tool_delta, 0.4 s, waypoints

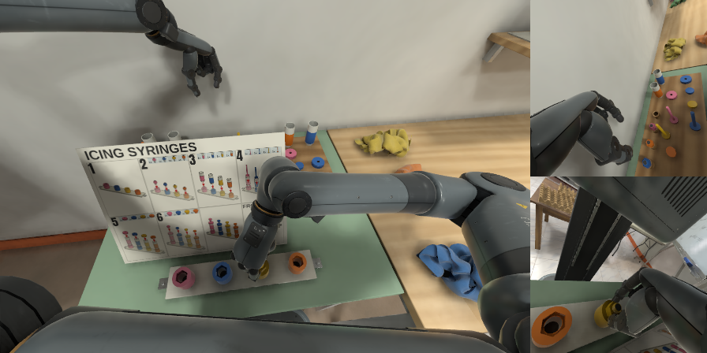R -15 478 119, 0 100 -2, -56 -1 -83, 9, tips 17 28 124, 25 62 125, 6 45 64, -14 43 56. L -154 257 502, -1 100 0, -59 -1 -81, 27, tips 17 -16 124, 26 -74 125, 6 -44 75, -13 -41 67. Base. Camera 538, 0 79 62, 100 0 0

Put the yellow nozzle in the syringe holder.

R502499498500500500504t499497500i500503500m500500500r500500500 L491469560501500544495t500497500i500503500m500500499r500500500 B500500501
